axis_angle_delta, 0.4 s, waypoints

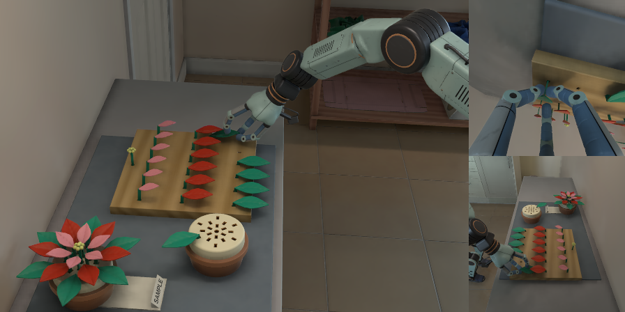R 584 -457 55, 57 -6 -82, 27 95 12, 17, tips 0 -12 147, 5 3 146, -28 16 147. Base. Camera 514 913 976, 5 -81 -59, -100 -7 2

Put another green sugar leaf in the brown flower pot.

position: -0.1 0.0 -0.2; gripper: 1.3; thumb: 0.0 0.2 -0.1; index: -0.3 -0.3 -0.2; middle: 0.0 0.0 0.0
base: 0.0 0.0 0.0
